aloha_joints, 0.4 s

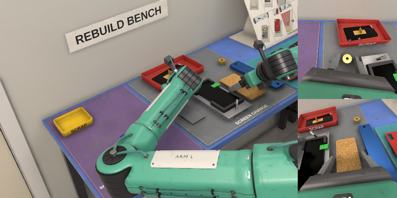R joints 69 35 -79 126 -151 97 84, 568 -100 23, 72 -2 -70, -3 -100 0, 88. L joints 74 40 -81 107 40 -63 -122, 698 115 18, 70 -22 -68, -29 -96 1, 44. Torso joints 477. Base. Camera -119 690 719, 70 -41 -58, -56 -82 -11
[1.294, 0.694, -1.409, 1.863, 0.696, -1.092, -2.135, 0.40, 1.206, 0.604, -1.380, 2.207, -2.639, 1.692, 1.464, 0.80, 0.477, 0.000, 0.000, 0.000]

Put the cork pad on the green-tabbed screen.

[1.293, 0.692, -1.410, 1.863, 0.696, -1.093, -2.134, 0.04, 1.206, 0.599, -1.379, 2.205, -2.639, 1.702, 1.470, 0.43, 0.477, 0.000, 0.000, 0.000]
